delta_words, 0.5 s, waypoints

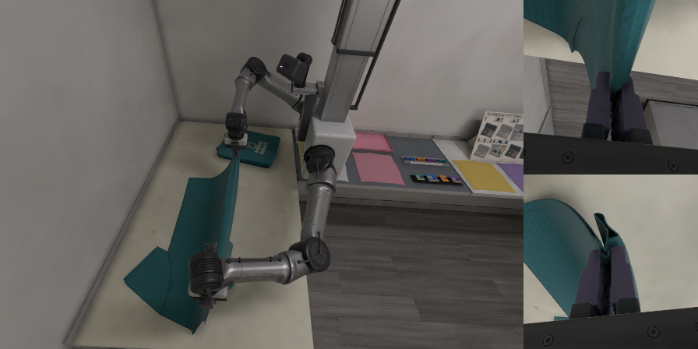R -71 726 823, 1 100 0, 100 -1 -5, 6. L -94 725 209, 0 100 1, 100 0 -4, 6. Base. Camera 935, 5 72 69, 100 -7 0

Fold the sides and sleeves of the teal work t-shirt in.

R left 36 up 38 away 11 tipaway 0 open 1 L left 35 up 38 away 10 tipaway 0 open 1 B499499500
